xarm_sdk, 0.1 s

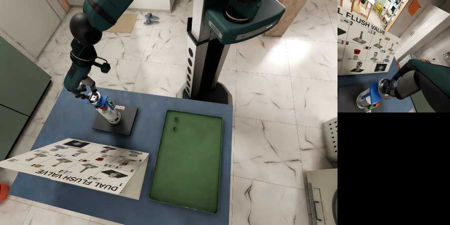R 164 -704 1103, 0 0 -100, 12 -99 0, 5, tips 15 33 125, 15 62 126, 6 44 74. Base. Camera 562 -524 1582, -39 10 -91, 41 91 -7
arm.set_servo_cartesian([163.7, -703.8, 1103.3, 179.8, -0.1, 7.0])
arm.set_gripper_position(42)
arm.move_thumb(15.0, 32.9, 124.6)
arm.move_index(15.3, 61.7, 125.5)
arm.move_middle(6.3, 43.6, 74.0)
base.move(0.0, 0.0, 0.0)

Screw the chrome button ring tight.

arm.set_servo_cartesian([160.6, -691.2, 1119.6, 179.1, -2.8, 3.2])
arm.set_gripper_position(477)
arm.move_thumb(15.0, -5.2, 122.7)
arm.move_index(14.2, 95.7, 124.0)
arm.move_middle(6.2, 43.5, 73.9)
